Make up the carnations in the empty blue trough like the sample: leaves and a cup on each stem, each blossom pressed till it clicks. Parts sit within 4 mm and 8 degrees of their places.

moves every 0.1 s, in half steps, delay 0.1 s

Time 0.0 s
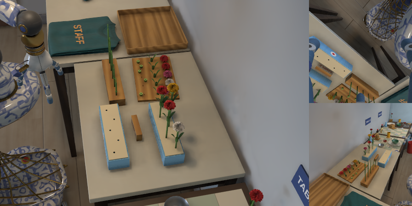C546 R419727492500600500456500590142t500418647i571541647m429541647e344649521

hold
R500490500t500506500i495497500m505497500
R500478500t500512500i490494500m510494500
R500478500i490494500m510494500
Rt500509499i491495499m509495499
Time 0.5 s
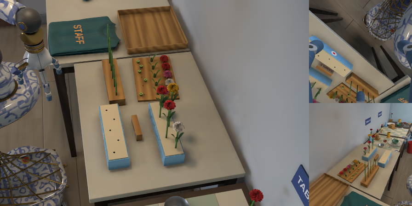C546 R419724492500600500456500590131t500427647i564537647m436537647e343649521

Rt500506500i491495500m509495500
Rt500506500i490495500m510495500
Rt500506500i490494500m510494500
Rt500507500i490494500m510494500
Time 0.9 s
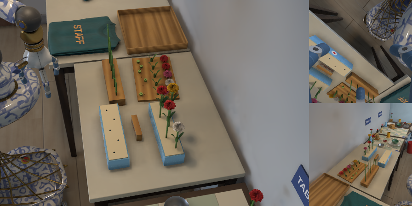C546 R419724492500600500456500590106t500436647i551530647m449530647e343649521

Rt500507500i490494500m510494500
Rt500508500i490494500m510494500
Rt500508500i490494500m510494500
R500492500t500509500i490494500m510494500e500494500
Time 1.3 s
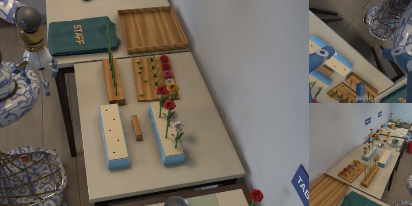C546 R419724492500600500456500590085t500444647i541524647m459524647e343649521

R500478500t500509500i489494500m511494500e500478500
R500464500t500509500i489494500m511494500e500464500
R500460500t500512500i489494500m511494500e500458500
R500468500t500512500i489494500m511494500e500464500
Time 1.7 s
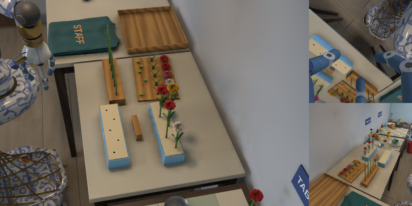C546 R419718492500600500456500590059t500455647i529517647m471517647e343645521

R500482500t500512500i489494500m511493500e500480500
Rt500512500i495497500m505497500
Rt500512500i495497500m505497500
Rt500512500i496498500m504498500
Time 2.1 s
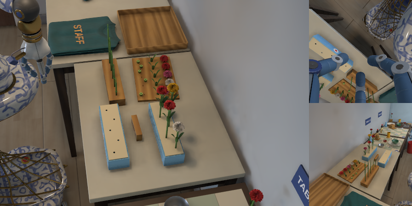C546 R419715492500600500456500590034t500470647i519511647m481511647e343640521

Rt500502499i496497498m504497498
Rt500509496i485491493m515491493
Rt500501500i499499500m501500500
Rt500503501 B504498502
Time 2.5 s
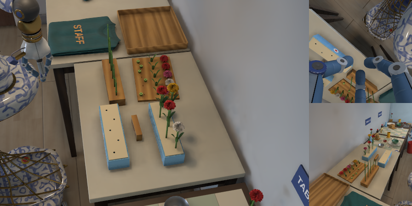C546 R419715492500600500456500590014t500479645i511506644m489506644e343640521

Rt500500502 B512495505
Rt500503499i497498498m503498498 B522490509
Rt500502500i502501500m498501500 B531486513
B538482517
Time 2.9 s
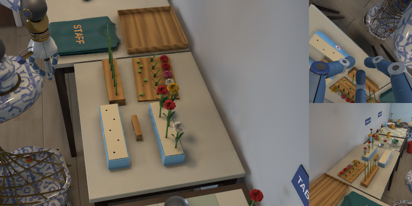C546 R426715494500600500454500589016t500481646i513507645m487508645e348640521

B543481519
Rm498501501 B544480519
B542481518
B537483516
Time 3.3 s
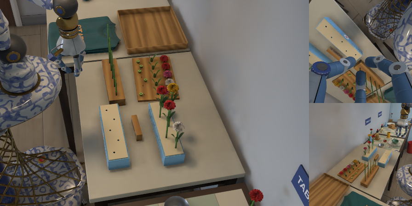C546 R448715499500600500449500586020t500482646i516509646m484509646e368640522

B530487513
B521491510
B511495505
hold
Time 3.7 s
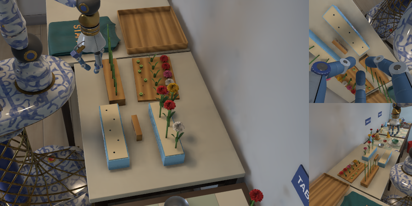C546 R462715504500600500446500584021t500482646i516509646m484509647e383640524

hold
hold
hold
R504506510500504500500
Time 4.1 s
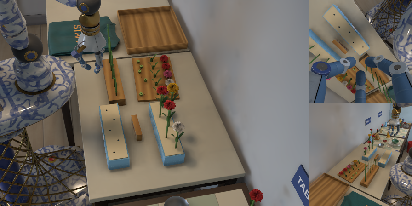C546 R462715504500600500446500584021t500482646i516509646m484509647e383640524

R506516522500508500500
R512536536500512500500
R518554548500518500500
R522566560500524500500
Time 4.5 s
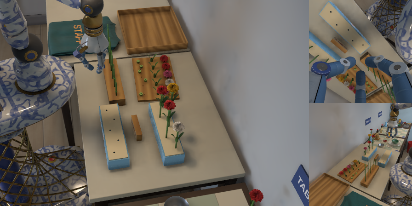C546 R464720509500600500452500588021t500482646i516509646m484509647e385640525

R524570568500528500500
R524570572500530498500
R524568574502532498500
R526568576502532498500
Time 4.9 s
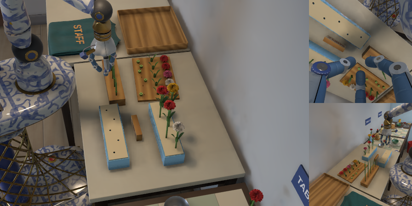C546 R469737526500600500475500597021t500482646i516509646m484509647e396639531

R528568578500532498500
R526568576500530500500
R524568572502528500500
R520564560502522498500
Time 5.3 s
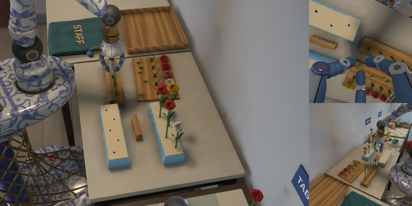C546 R474750540499600499494501600021t500482646i516509646m484509647e407639538

R516558544502514498500
R508548524502508498500
R504538508
R500520500
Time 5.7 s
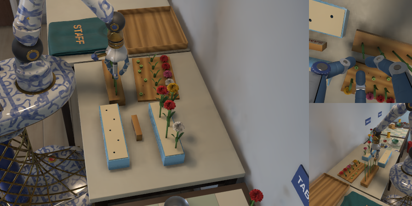C546 R476763548500600500504500600021t500482646i516509646m484509647e419643547

hold
hold
hold
hold
R496510504
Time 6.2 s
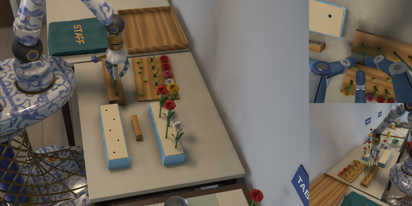C546 R476764548500600500504500600021t500482646i516509646m484509647e420643547

R492524506
R492538504
R496546502t500503500i498499500m502498500
R500544502t500502499i498499499m503498499
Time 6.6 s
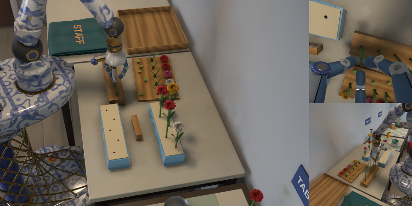C546 R475769549500600500504500600021t500482646i516509646m484509647e422644549

R500536500t500506498i493496497m508495497
R500524500t500500501i499500500m501500500
R500512500t500503499i496498498m504498498
R500506500t500499501i502501502m499501501
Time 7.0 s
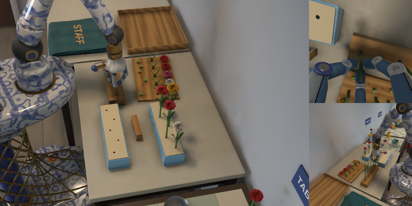C546 R475777549500600500504500600012t500486646i512507645m489506645e429647552

Rt500504500i499499501m502499501
Rt500503501i499499502
R500500500t500504501i497498501m503498501
Rt500504500i496498500m504498500
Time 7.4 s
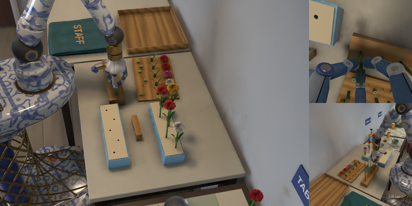C546 R475778549500600500504500600008t500489646i511506647m490506646e430647552

Rt500505500i495497500m504498500
Rt500506500i495497500m505497500
Rt500504498i495497497m505497497
Rt500508495i489494492m511493492
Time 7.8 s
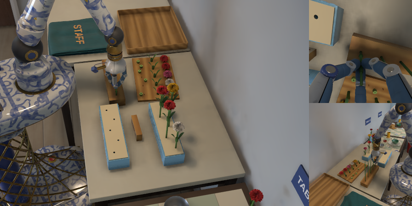C546 R475778549500600500504500600003t500492648i509505648m492505648e430647552

Rt500512491i483490487m517490487
hold
Rt500512493i485491490m515491490
hold
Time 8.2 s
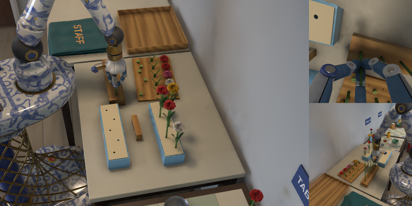C546 R475778549500600500504500600001t500492646i508504646m493504646e430647552

Ri485492490m515492490
R500496500
R500482500
R500464500
R498454500500502500500
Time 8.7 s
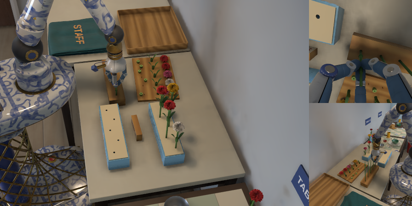C546 R475775549500600500504500600001t500492646i508504646m493504646e428647551

R498450494498504500500
R500446478498512500500
R502444456500520500500
R504448430500528502500
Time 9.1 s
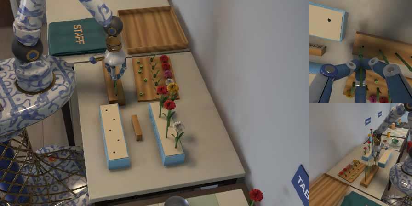C546 R475762544501600500513500599001t500492646i508504646m493504646e417642545

R504456414500532502500
R504468408500534500500
R504478406500536500500
R504486408500536500500
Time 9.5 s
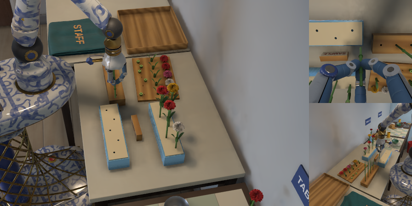C546 R476755528500600501534499594001t500492646i508504646m493504646e414641541

R506490408498536500500
R504494410498536502500
R504498410498536500500
R506502408498536500500e546514496
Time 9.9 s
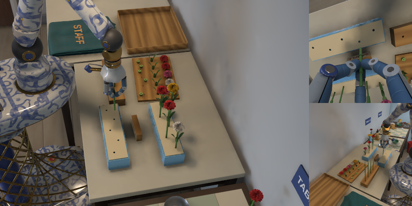C546 R477753508500600501558500581001t500492646i508504646m493504646e418642538

R504504406498536500500e554520494
R504508404498536500500
R504512400500536500500
R506516402500534500500
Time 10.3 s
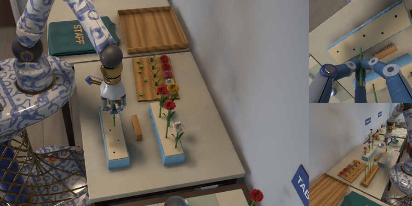C546 R478755487500600500578500563001t500492646i508504646m493504646e429646536

R506520408498528500500
R502520428498520498500
R500522448498512498500
R502526474
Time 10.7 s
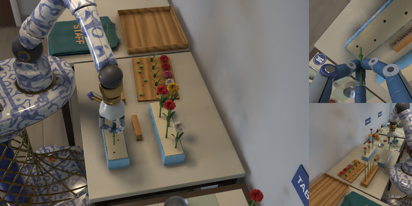C546 R479759470500600501588500547001t500492646i508504646m493504646e441652528

R502528492
R500516500
hold
hold
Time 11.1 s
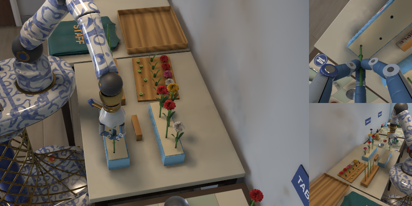C546 R479764467500600500589500546001t500492646i508504646m493504646e444655525

R500500500
hold
R500502502
R498504504
R498506504
R498506502500500498500
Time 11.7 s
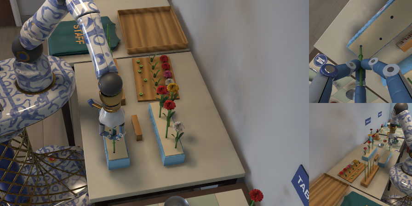C546 R479764468500600500589500546001t500492646i508504646m493504646e444655525

R498504502
hold
hold
hold
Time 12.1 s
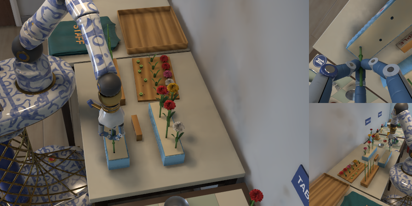C546 R479765468501600500589499546001t500492646i508504646m493504646e444655525

R500502500
R500504500
R500506500
R502508500
R502510500
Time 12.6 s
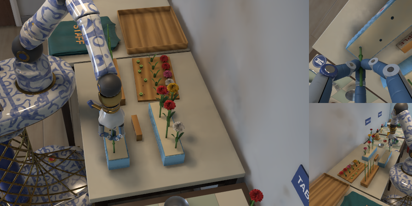C546 R479766468501600500589499546001t500492646i508504646m493504646e445655525

R500510500
R498508500
hold
hold
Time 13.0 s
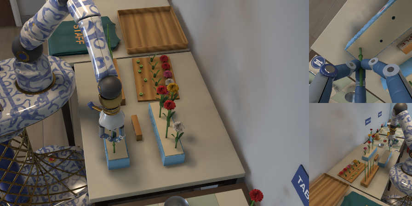C546 R479768468501600500589499546001t500492646i508504646m493504646e445656524

R500500500
hold
R500504500t500508496i489494493m511493493
R500512500t500506497i492496495m508495495
R500520500t500504498i494497497m506497497
R500524500t500503499i495498498m505498498
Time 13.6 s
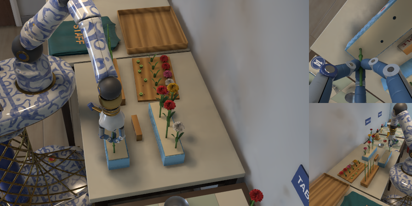C546 R479770468501600500589499546002t500492646i508505646m493504646e447657523

R500524500498500500500t500502499i496498498m504498498
R500522500i497498498m503498498
R500518500t500502499m502498498
R500510500i498499499m502499499
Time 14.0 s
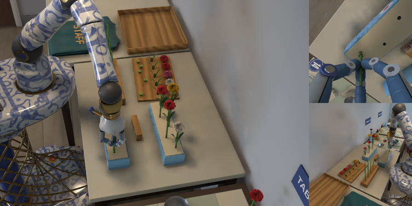C546 R479775468501600499589500546003t500491647i509505646m492504646e449659522

R500504500t500501499i499499499m501499499
Rt500501500i499500500m501500500
Rt500499500i501500500m500501500
R500500500t500498500i501501500m499501500
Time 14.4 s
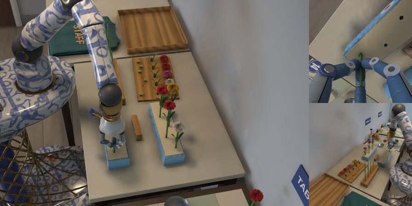C546 R479776468501600499589500546004t500491647i509505646m492505647e449659522

Rt500497500i502501500m498501500
Rt500497500i502501500m497501500
Rt500496500i503502500m496502500
hold
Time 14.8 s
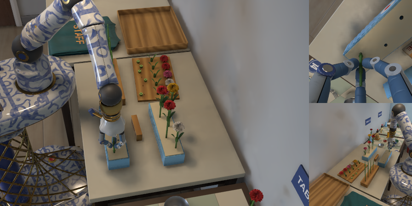C546 R479776468501600499589500546008t500488647i511506647m490506647e449659522

hold
Rt500499500
hold
hold
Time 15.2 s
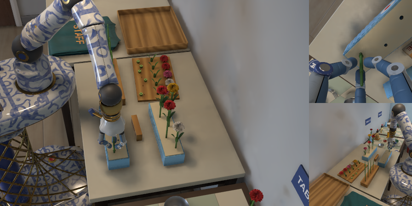C546 R479776468501600499589500546014t500485647i513507647m487507647e449659522

hold
R500482500
R500462500e488486516
R500446502
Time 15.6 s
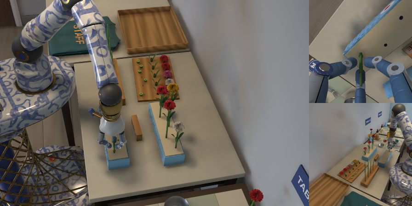C546 R479775468501600499589500546015t500485647i513508647m487507647e448659522

R500442502t500497500i502501500m498502500
R500450506t500494500i505503500m495503500
R502464518m495503500
R504478540502504502500
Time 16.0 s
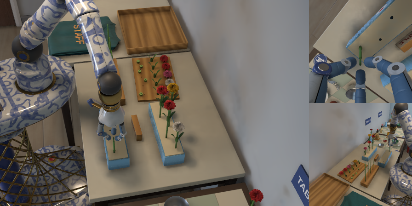C546 R479763469501600499589499546021t500481647i516509646m484509647e442653527

R506488564
R508496586500506500500
R512502600500508500500
R516508606500508500500
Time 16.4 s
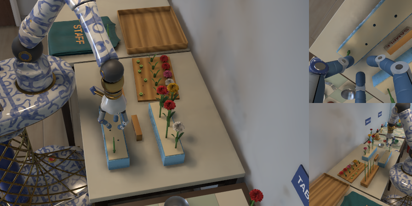C546 R480760484501600499590500543026t500479647i518510647m482511647e437649536

R518512604502506500500
R518514604502506500500e488498546
R520514602502508500500
R522514602502508500500
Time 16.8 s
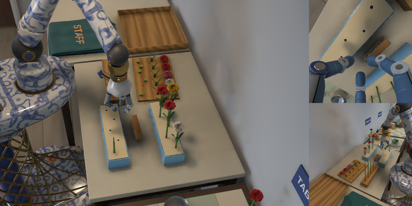C546 R484763507501600499592500538026t500479647i518510647m482511647e433648546

R522516602502508500500
R522516602500510500500
R524516602500510500500
R526518602502508500500
